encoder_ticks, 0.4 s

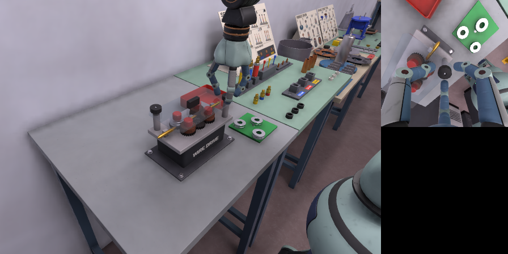R joints 2 8 120 1 45 168, 383 -11 163, 0 0 -100, -99 -17 0, 42, tips 0 -29 146, 25 14 147, -25 15 147. Torso joints 292. Base. Camera 68 484 467, 54 -60 -59, -73 -68 3
2068,2136,3419,2054,2558,3964,42,0,-29,146,25,14,147,-25,15,147,292,0,0,2048

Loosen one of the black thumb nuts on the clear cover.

2068,2137,3421,2055,2554,3958,31,0,-24,146,20,12,147,-20,12,147,292,0,0,2048
